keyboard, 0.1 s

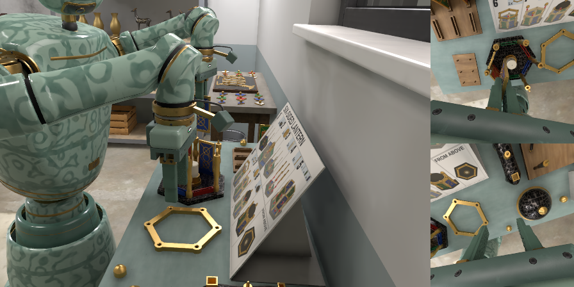R -59 294 516, 1 100 0, -18 0 -98, 52. L -33 259 937, 1 100 1, -41 1 -91, 4. Base. Camera 516, 1 38 93, 100 -3 0

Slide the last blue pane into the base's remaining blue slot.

L> a13 r5 s19 e2 x4
